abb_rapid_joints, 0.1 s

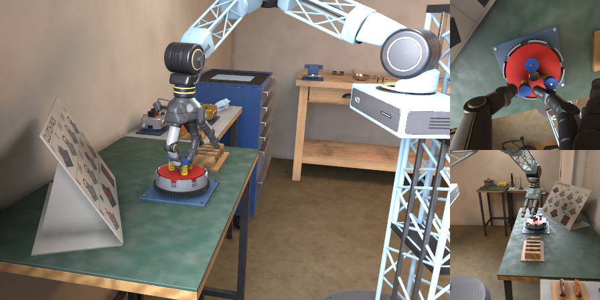R joints 42 66 66 108 108 -61 1, 694 40 965, 0 0 -100, -57 -82 0, 29, tips 0 -27 176, 30 125 157, 0 25 178, -30 124 157. Torso joints 629. Base. Camera 664 1191 1353, -7 -95 -30, -100 6 3
MoveAbsJ [41.6,66.2,65.6,108.0,107.6,-61.0,1.5], vmax, fine, tool0;
g_MoveTo 28.9;
Set_thumb [0.0,-27.2,176.3];
Set_index [30.3,124.5,157.1];
Set_middle [0.0,24.9,178.0];
Set_ring [-30.3,124.4,156.8];
Set_torso [628.9];
Set_base [0.0,0.0,0.0];

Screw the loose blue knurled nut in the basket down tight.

MoveAbsJ [42.5,68.2,67.6,108.0,105.7,-63.2,-19.4], vmax, fine, tool0;
g_MoveTo 28.8;
Set_thumb [0.0,-27.4,176.2];
Set_index [30.3,124.0,157.6];
Set_middle [0.0,25.1,177.9];
Set_ring [-30.3,124.1,157.1];
